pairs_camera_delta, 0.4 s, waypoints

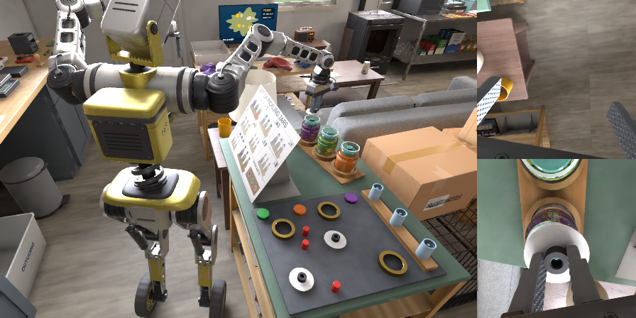R 327 -215 1190, -1 79 61, -78 38 -50, 23. L -305 -437 1154, -1 78 62, -99 -7 8, 110. Base. Camera 1530, 1 -78 -62

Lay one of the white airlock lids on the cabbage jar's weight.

R: position x=+1 y=-2 z=+12 rotation rx=+0.4 ry=+0.1 rz=+0.0 grip=-23 | L: position x=+0 y=+0 z=+0 | base forward=+0 left=+0 turn_left=+0.0
